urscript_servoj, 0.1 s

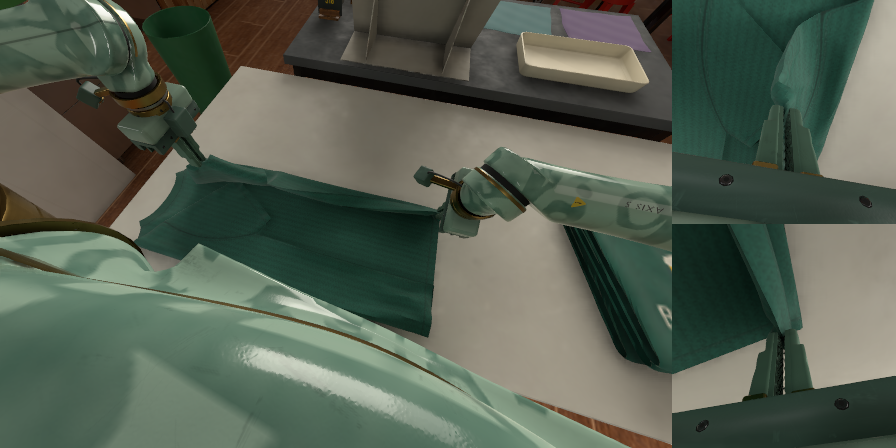R joints 92 32 -100 121 -152 96 -32, 457 -91 62, 34 4 -94, 93 12 34, 4. L joints 91 98 -82 133 123 -106 -14, 325 413 139, 1 0 -100, 99 13 1, 4. Torso joints 274. Base. Head 24 64. Camera 149 25 488, 40 18 -90, 41 -91 0
servoj([1.6110, 0.5577, -1.7503, 2.1064, -2.6561, 1.6670, -0.5659]) # right
rq_move(245) # right
servoj([1.5827, 1.7093, -1.4380, 2.3213, 2.1416, -1.8446, -0.2396]) # left
rq_move(245) # left
set_torso([0.274])
set_base([0.000, 0.000, 0.0000])
set_head([0.4185, 1.1156])

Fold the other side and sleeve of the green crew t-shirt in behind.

servoj([1.5975, 0.5644, -1.7765, 2.1541, -2.7318, 1.6736, -0.5129]) # right
rq_move(240) # right
servoj([1.6273, 1.7769, -1.5470, 2.3946, 2.0710, -1.7864, -0.2612]) # left
rq_move(241) # left
set_base([0.000, 0.000, -0.0002])
